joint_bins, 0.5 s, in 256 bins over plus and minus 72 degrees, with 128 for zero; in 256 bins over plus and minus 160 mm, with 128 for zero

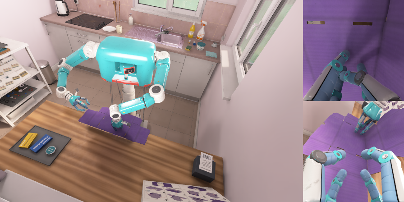R joints -6 56 -15 110 125 -52 23, 344 -253 956, 25 92 -29, 89 -34 -30, 39, tips 0 -26 123, 26 0 123, 0 27 123, -26 0 123. L joints 78 16 -88 71 87 -74 -77, 451 20 890, -7 2 -100, 83 55 -5, 0, tips 0 -22 110, 18 0 131, 0 -27 132, -18 0 131. Torso joints 533. Base. Camera 1042 236 1840, -69 0 -72, -10 99 10

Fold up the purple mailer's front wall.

94 104 130 144 108 132 58 79 128 128 128 128 128 128 128 128 128 128 128 128 125 125 127 123 127 131 125 0 128 128 128 128 128 128 128 128 128 129 128 127 128 128 128 128
